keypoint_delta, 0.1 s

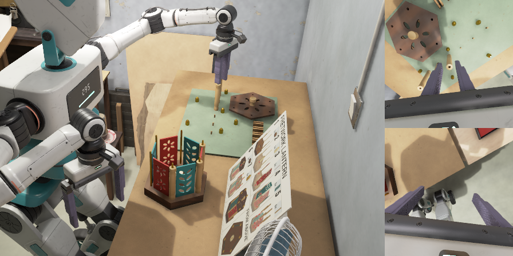R -211 800 795, 0 100 0, -71 0 -70, 128. L 145 790 1513, 0 100 0, -62 0 -78, 33. Base. Camera 948, 2 56 83, 100 -4 0

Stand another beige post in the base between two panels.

L500503499500499502500499502 B500500500
